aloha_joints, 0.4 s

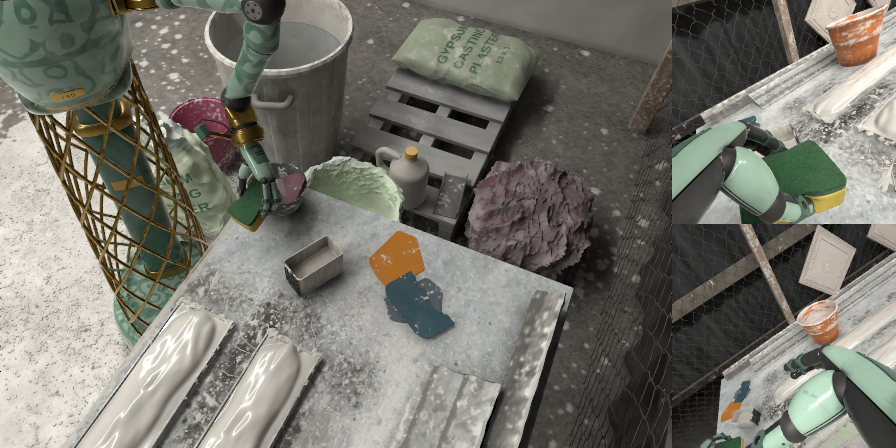R joints 143 59 34 109 -6 -29 18, 407 -97 1210, -22 91 -35, 95 13 -27, 81, tips 13 -10 103, 18 89 104, 3 90 105. L joints 104 50 -2 124 -27 61 9, 335 274 903, 26 -33 -91, -85 -52 -5, 46, tips 13 -10 104, 18 -69 106, 3 -69 106. Torso joints 802. Camera 1077 211 1789, -58 18 -80, 32 95 -2
[1.816, 0.870, -0.037, 2.160, -0.478, 1.072, 0.152, 0.57, 0.013, -0.010, 0.104, 0.018, -0.069, 0.106, 0.003, -0.069, 0.106, 2.496, 1.026, 0.590, 1.902, -0.110, -0.514, 0.309, 1.00, 0.013, -0.010, 0.103, 0.018, 0.089, 0.104, 0.003, 0.090, 0.105, 0.802]

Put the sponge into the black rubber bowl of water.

[1.956, 0.851, -0.321, 2.191, -0.651, 1.021, 0.054, 0.39, 0.013, -0.016, 0.105, 0.018, -0.066, 0.106, 0.003, -0.066, 0.106, 2.495, 1.025, 0.591, 1.901, -0.110, -0.514, 0.309, 1.00, 0.013, -0.010, 0.103, 0.018, 0.089, 0.104, 0.003, 0.090, 0.105, 0.802]
